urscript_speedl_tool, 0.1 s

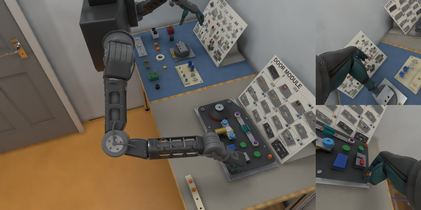R 245 1034 492, 3 100 -3, 100 -3 -7, 0, tips 15 36 124, 16 58 125, 6 45 63, -10 43 55. L 126 843 1297, 0 100 -1, -100 0 10, 96, tips 15 12 123, 21 -106 124, 4 -106 125, -13 -107 122. Base. Camera 1097, -6 77 64, 100 8 0

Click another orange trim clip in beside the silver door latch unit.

speedl(in_tool([0.000, -0.005, 0.020, 0.00, 0.00, 0.00]), a=5) # right
rq_move(254) # right
set_thumb([0.000, 0.000, 0.000]) # right
set_index([0.000, 0.000, 0.000]) # right
set_middle([0.000, 0.000, 0.000]) # right
set_ring([0.000, 0.000, 0.000]) # right
speedl(in_tool([0.000, 0.000, 0.000, 0.00, 0.00, 0.00]), a=5) # left
rq_move(0) # left
set_thumb([0.000, 0.000, 0.000]) # left
set_index([0.000, 0.000, 0.000]) # left
set_middle([0.000, 0.000, 0.000]) # left
set_ring([0.000, 0.000, 0.000]) # left
set_base([0.000, 0.000, 0.00])
